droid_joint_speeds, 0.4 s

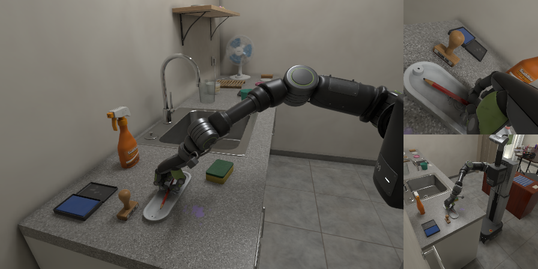R joints 108 7 50 62 94 41 -118, 652 41 16, 0 9 -100, 100 1 0, 0, tips 19 39 96, 24 56 96, 6 51 61, -12 47 56, -26 46 51. Torso joints 775. Camera 359 536 449, 31 -86 -41, -95 -32 -5

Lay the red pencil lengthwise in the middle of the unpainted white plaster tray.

[-0.03, -0.01, -0.01, -0.01, -0.02, -0.02, 0.02, 1.00, 0.000, 0.000, 0.000, 0.000, 0.000, 0.000, 0.000, 0.000, 0.000, 0.000, 0.000, 0.000, 0.000, 0.000, 0.000, 0.000]
